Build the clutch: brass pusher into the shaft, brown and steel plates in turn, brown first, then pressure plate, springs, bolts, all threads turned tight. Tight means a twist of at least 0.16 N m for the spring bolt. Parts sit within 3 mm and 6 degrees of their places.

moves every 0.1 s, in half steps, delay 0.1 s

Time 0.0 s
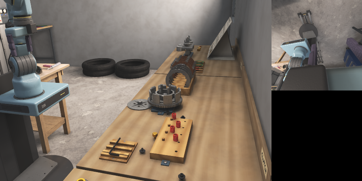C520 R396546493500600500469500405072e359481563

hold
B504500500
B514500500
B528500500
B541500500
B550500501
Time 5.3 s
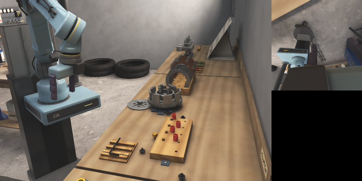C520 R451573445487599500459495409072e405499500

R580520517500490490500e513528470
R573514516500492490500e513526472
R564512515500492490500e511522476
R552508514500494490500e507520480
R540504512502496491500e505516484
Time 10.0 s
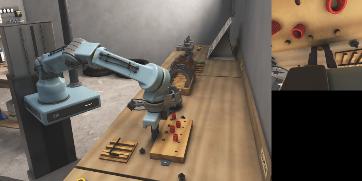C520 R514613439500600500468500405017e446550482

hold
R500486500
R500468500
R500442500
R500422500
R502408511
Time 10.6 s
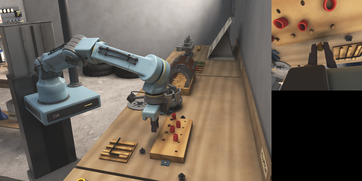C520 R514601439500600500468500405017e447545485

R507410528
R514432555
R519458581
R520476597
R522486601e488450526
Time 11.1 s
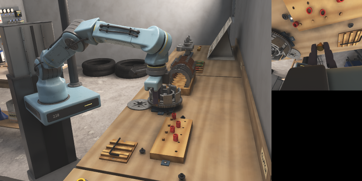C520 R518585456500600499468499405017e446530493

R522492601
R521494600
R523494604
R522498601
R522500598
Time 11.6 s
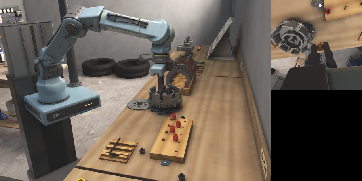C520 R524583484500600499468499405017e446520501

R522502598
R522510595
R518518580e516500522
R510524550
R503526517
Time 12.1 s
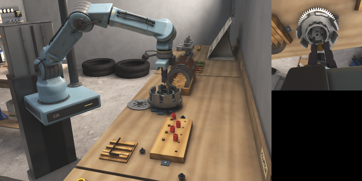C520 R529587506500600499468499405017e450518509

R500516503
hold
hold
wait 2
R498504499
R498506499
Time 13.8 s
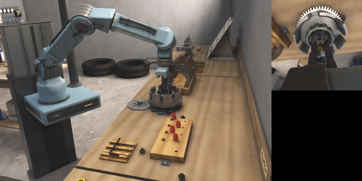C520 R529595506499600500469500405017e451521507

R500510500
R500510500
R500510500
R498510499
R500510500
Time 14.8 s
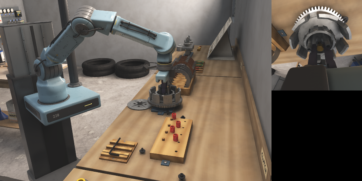C520 R529599505500600499469499405017e452522506

hold
hold
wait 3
R499500502
R500502503
R499504502
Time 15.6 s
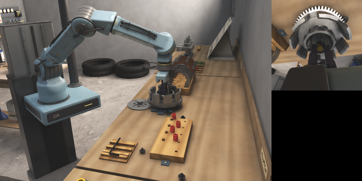C520 R529599506500600500469500405017e452522506

R500508500
R500510500
R499512502
R499510502
R499508502
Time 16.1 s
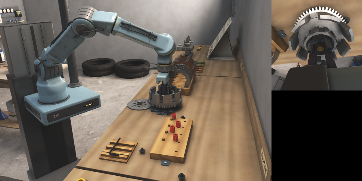C520 R529600506500600500469500405017e452523506

hold
R499506502
hold
hold
R500500500500500500500
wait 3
R500500500500500500510
R500500500500500500506
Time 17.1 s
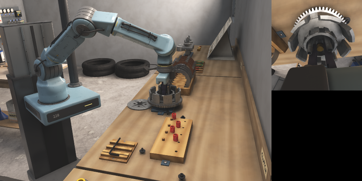C520 R529601506500600500469499405018e452523506

hold
hold
R500496500
R500486503
R500468507501500498500
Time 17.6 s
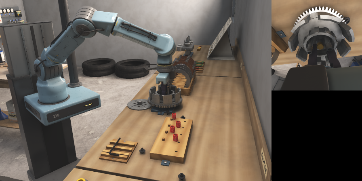C520 R529599506500600499469499405023e452522507

R504442515
R509426532499500494500
R518432560496500489500
R523444579493500485491
R528454590495500484500
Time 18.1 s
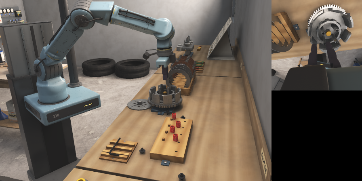C520 R532583518508600497469500405020e450513515

R528462593496500482500e502476541
R529472596495500484500e506482542
R529478599495500484500
R530482601495500484500
R529486599495500484500
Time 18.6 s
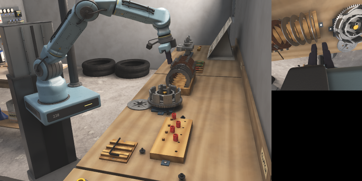C520 R540575545523597492469500405014e452508529

R530492601496500485500
R529498599498500486500
R528504593497500488500
R523510579496500492500e526516546
R516508556499500494500e520514530
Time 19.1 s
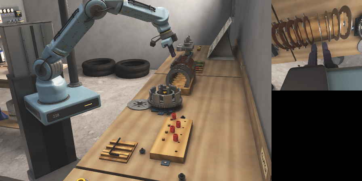C520 R548575570535593488469500405014e458509544

R509504529e510508517
R503502512500500497500e504502508
hold
hold
hold
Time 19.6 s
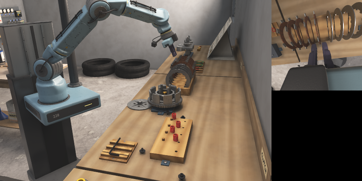C520 R549576574537592488469500405014e459510546

R503510500
R508522496
R512536494
R515540493
R512534494
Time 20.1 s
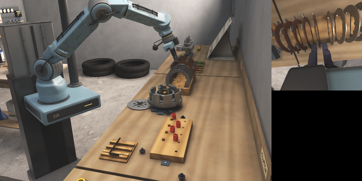C520 R552582573537592488469500405014e462514546

R509522494
R502510497
hold
R500500500
R500500500499500502486
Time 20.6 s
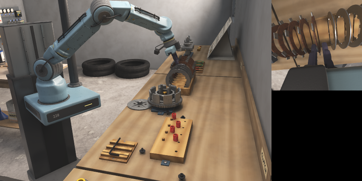C520 R553585573537592488469500405014e464515545

R500500500
hold
hold
hold
hold
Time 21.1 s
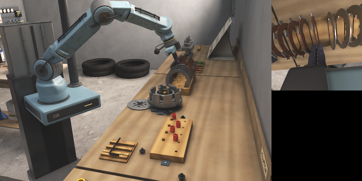C520 R553585573536593488469500405003e464515546

R500484500
R500466500
R497438500
R490416503
R474404508e465462504
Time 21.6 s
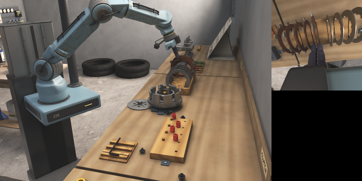C520 R552573573536593488469500405003e460511547

R458408509497500500500e453454503
R451420489487496500500e451454506
R454436468478492503500
R464460448471492506500
R476482438465492507500
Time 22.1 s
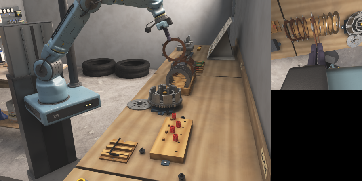C520 R540553567535591476473485405002e448500548

R480492433462490507500
R480492433464490505500
R480494433464490505500
R482498434464490505500
R482500437464490505500
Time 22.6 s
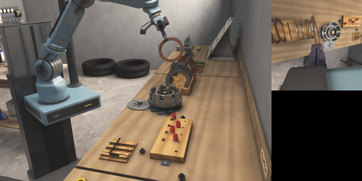C520 R535552549533580449484452414002e442496549

R482502437464490505500
R480506436464490505500
R479508437466490505500
R481510439466490505500
R482518440464490505500
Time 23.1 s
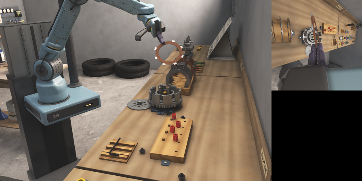C520 R529553531536561429495425434002e438493550

R484534448464490505500e506504495
R483548455464490505500
R484566458465490507500
R485580467465490507500
R485588469466490505500
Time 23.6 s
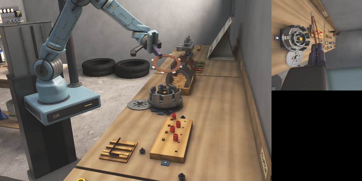C520 R525568519540536416505407463002e444497550

R486584475469490505500
R490562483478494503500
R496540489484496501500
R498518496492498501500
hold
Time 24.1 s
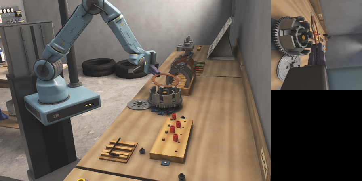C520 R523583514545521413509402482002e455505551

R500500500
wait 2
R498508499
R500518497500502500500
R502530497
R501538498500502500500
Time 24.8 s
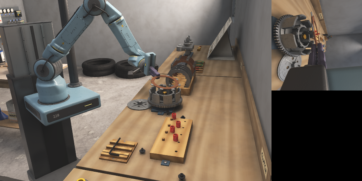C520 R523586514544521412509402481002e458508551

R500534500
R500524500
R500516500
R500514500
R500508500
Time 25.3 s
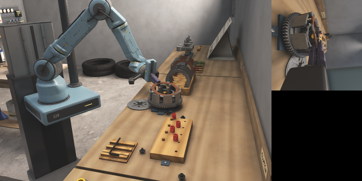C520 R523593514543521412509402481003e462512551

hold
hold
R501502498502500501510
R501502498500500500508
hold
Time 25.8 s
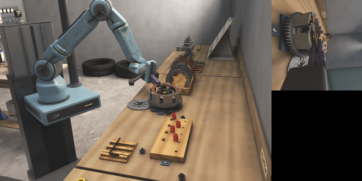C520 R523594514543521412509402481013e462513551

hold
R499498502
R493498512
R489498522503500502506
R490498520512500507500
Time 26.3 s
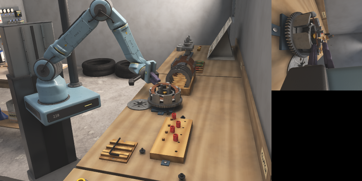C520 R522594516543521412509402481014e461512552

R494498511522500511500
R496496505527500515500
R498496503531500515500e465472457
R499496502534500515500
R499494502533500517500
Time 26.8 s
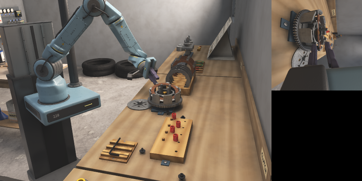C520 R521593518539545420520411459020e453504544

R499494504533498517500
R500494503534500515500
R499494502533500517500
R499494504533498517500
R499492504532500514500
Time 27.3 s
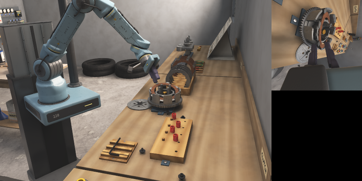C520 R520591519530573439533432435020e445500535

R499492502529500514500
R499496502522500511500
R499498502514500505500
hold
R500500500502500501500
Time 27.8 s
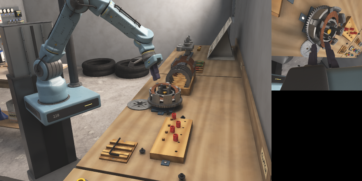C520 R520590520523586455539450423020e443500529

R500500500
R500500500
hold
R500510500
R500520497
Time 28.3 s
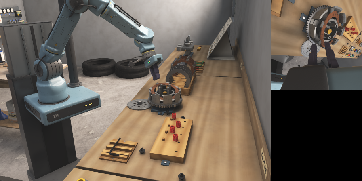C520 R520591520523587455539450422020e443501529

R498534496
R498542496
R500536497
R501522498
R499504502
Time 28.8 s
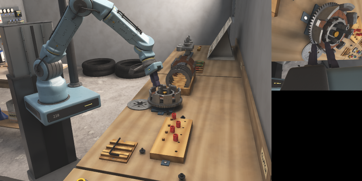C520 R520599519523587455539450423020e447504528

R499486502
R499468502
R499458502
R500464500
R500476500
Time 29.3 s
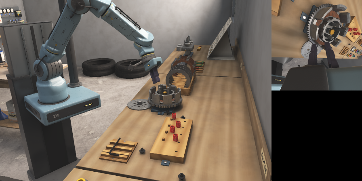C520 R520592519523587455539450423020e443501529

hold
hold
R500500500
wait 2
R502496504503504500500
R507490508506508495500
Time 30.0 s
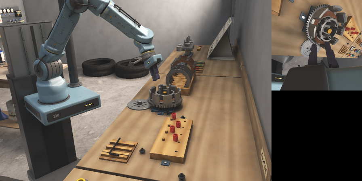C520 R520590519522587456538450422020e443500530

R510480513512514491500
R514472518518522489500
R517470520521526488500
R519470521522526487494
R522470524523526485500
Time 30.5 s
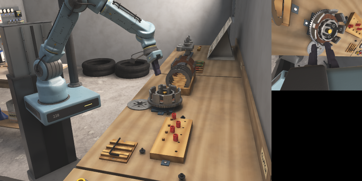C520 R523584524523591465519460410020e441499529

R523474527522526487500e500502490
R526480529522526487500
R529484531522526487500
R529486534522526487500
R529488534522526487500
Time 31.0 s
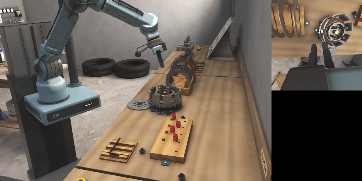C520 R530578532529593478491479403014e442500528

R531496535522524487500
R534504538520522487500
R529508531514518491500
R517508520509512494500
R508504509505504496500
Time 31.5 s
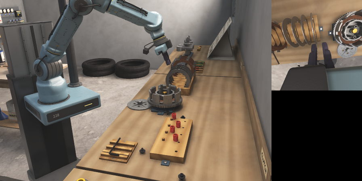C520 R538578541535593487470498405014e446503529

R503502502
R500500500500500500500
hold
R500502500
R504510498
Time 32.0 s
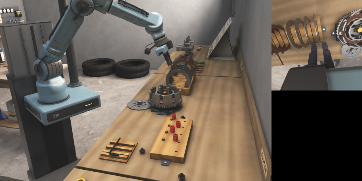C520 R539578542536592488469500405014e447503529

R508520496
R512532494
R514536495
R511532496
R508520496
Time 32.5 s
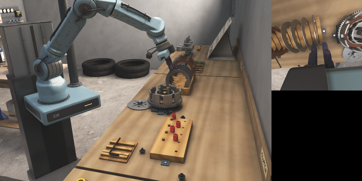C520 R542586541536593488469500405014e451507528

R502510497
hold
R500500500
R500498500500500500486
hold
